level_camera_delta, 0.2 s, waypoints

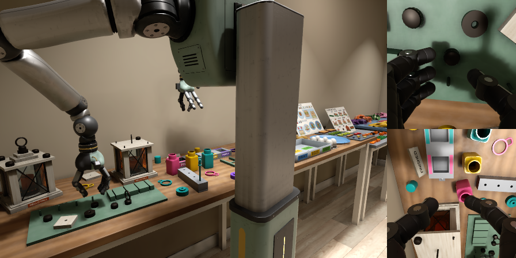R -42 103 1161, 0 100 0, 61 -1 -79, 29, tips 0 -24 145, 23 103 129, 0 23 146, -23 101 131. L -369 352 729, 0 100 0, -81 0 -59, 36, tips 0 28 145, 23 -26 147, 0 -26 147, -23 -26 147. Base. Camera 426, 0 18 98, 100 2 0

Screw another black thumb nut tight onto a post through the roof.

R500500500500500500501t500499500i500499500m500500500r500503497 L500503500500500500501t500501500i500501500m500500500r500500500 B500500500
